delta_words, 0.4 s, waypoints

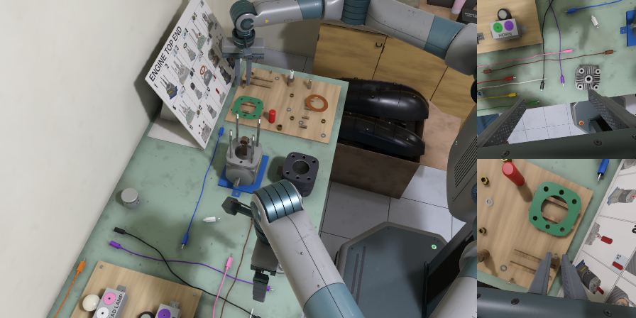R 19 1061 1072, 0 100 0, -100 0 3, 20. L 65 893 356, 0 100 0, 29 0 96, 128. Base. Camera 1924, 0 82 58, 100 0 0

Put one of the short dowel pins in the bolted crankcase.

R right 2 down 12 close 2 L right 0 B500500500
